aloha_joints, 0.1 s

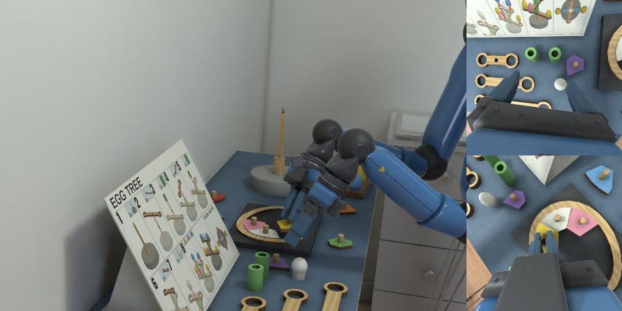R joints -33 14 99 15 -82 -25, 498 129 70, 27 49 -83, 87 -49 0, 13. L joints 20 -4 132 0 -100 152, 445 347 113, 44 16 -88, -10 -97 -23, 94. Torso joints 606. Base. Camera 264 1714 686, 23 -93 -28, -97 -25 5
[0.343, -0.076, 2.305, -0.002, -1.740, 2.644, 1.00, -0.584, 0.237, 1.734, 0.260, -1.435, -0.438, 0.13, 0.606, 0.000, 0.000, 0.000]

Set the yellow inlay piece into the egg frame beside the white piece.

[0.344, -0.076, 2.305, -0.001, -1.739, 2.644, 1.00, -0.584, 0.232, 1.719, 0.260, -1.416, -0.442, 0.00, 0.606, 0.000, 0.000, 0.000]
